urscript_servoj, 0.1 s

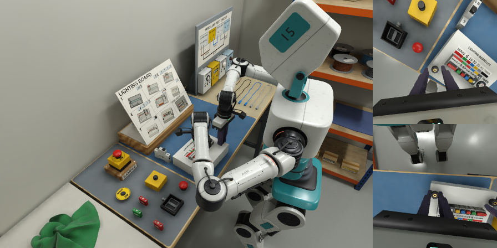R joints 95 7 -89 106 -85 90 -68, 332 41 77, 0 0 -100, 23 97 0, 22. L joints 87 58 -79 123 -86 98 97, 374 232 87, -1 0 -100, 53 -85 0, 42. Torso joints 334. Base. Camera 111 895 926, 33 -69 -65, -91 -42 -2
servoj([1.6514, 0.1203, -1.5566, 1.8434, -1.4824, 1.5719, -1.1870]) # right
rq_move(210) # right
servoj([1.5155, 1.0087, -1.3755, 2.1422, -1.5094, 1.7126, 1.6993]) # left
rq_move(172) # left
set_torso([0.334])
set_base([0.000, 0.000, 0.0000])

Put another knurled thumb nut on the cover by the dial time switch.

servoj([1.6499, 0.1207, -1.5579, 1.8429, -1.4861, 1.5687, -1.1879]) # right
rq_move(221) # right
servoj([1.4962, 1.0125, -1.3848, 2.1463, -1.5316, 1.6949, 1.6966]) # left
rq_move(184) # left
set_base([0.000, 0.000, 0.0002])
